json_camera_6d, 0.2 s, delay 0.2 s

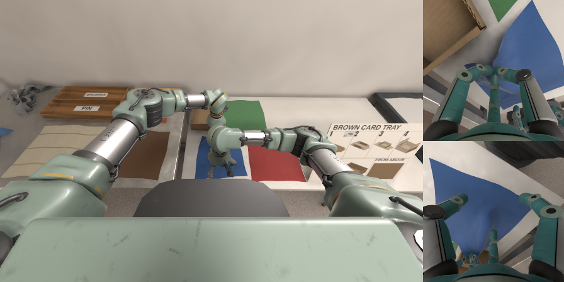R 32 118 664, 0 54 84, -100 -6 4, 100, tips 0 -58 147, 50 29 147, -50 29 147. L 23 -42 772, 0 54 84, 100 6 -4, 0, tips 0 8 145, 7 -5 145, -5 0 142. Base. Head 0 57. Camera 1494, 0 -54 -84
{"right": {"position": [0.032, 0.118, 0.664], "rotation": [-0.078, 0.838, -0.540, -0.997, -0.065, 0.043], "gripper": 0.100, "thumb": [0.000, -0.058, 0.147], "index": [0.050, 0.029, 0.147], "middle": [-0.050, 0.029, 0.147]}, "left": {"position": [0.023, -0.042, 0.772], "rotation": [0.077, -0.841, 0.535, 0.997, 0.063, -0.044], "gripper": 0.000, "thumb": [0.000, 0.008, 0.145], "index": [0.007, -0.005, 0.145], "middle": [-0.005, 0.000, 0.142]}, "base": [0.000, 0.000, 0.000], "head": [-0.001, 0.994]}

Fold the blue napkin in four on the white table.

{"right": {"position": [0.034, 0.116, 0.662], "rotation": [-0.077, 0.838, -0.540, -0.997, -0.064, 0.043], "gripper": 0.100, "thumb": [0.000, -0.058, 0.147], "index": [0.050, 0.029, 0.147], "middle": [-0.050, 0.029, 0.147]}, "left": {"position": [0.023, -0.044, 0.769], "rotation": [0.076, -0.840, 0.537, 0.997, 0.063, -0.043], "gripper": 0.027, "thumb": [0.000, -0.015, 0.129], "index": [-0.022, 0.013, 0.119], "middle": [0.020, 0.012, 0.120]}, "base": [0.000, 0.000, 0.000], "head": [-0.002, 0.994]}
